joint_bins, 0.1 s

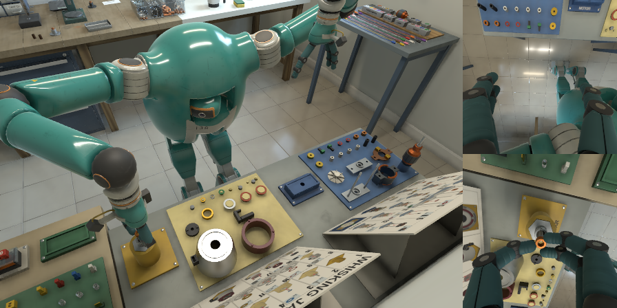R joints 121 91 -90 107 -77 86 25, 487 -343 118, 0 -4 -100, -96 -27 1, 7, tips 0 -14 129, 12 13 130, -12 7 130. L joints 111 116 -38 134 -42 109 -31, 259 314 274, 0 0 -100, 0 -100 0, 126, tips 0 75 145, 12 -74 147, -12 -74 147. Torso joints 386. Base. Camera 849 -295 709, -61 32 -72, 46 89 1

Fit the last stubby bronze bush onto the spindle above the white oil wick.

127 128 128 128 127 126 128 9 128 128 128 128 128 128 128 128 128 128 128 128 128 128 128 128 255 128 128 128 128 128 128 128 128 128 128 128 128 128
